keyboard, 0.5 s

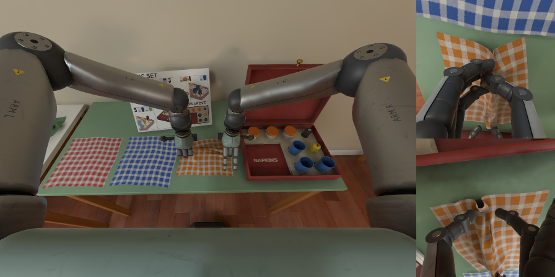R 98 629 375, 0 100 -1, -1 -1 -100, 29, tips 0 -24 145, 23 100 131, 0 22 147, -23 103 129. L -100 612 356, -1 100 -3, -1 3 100, 0, tips 0 4 142, 23 5 142, 0 -12 148, -23 4 142. Base. Head 0 54. Camera 668, 0 81 58, 100 0 0

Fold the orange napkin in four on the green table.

R> f2 x1
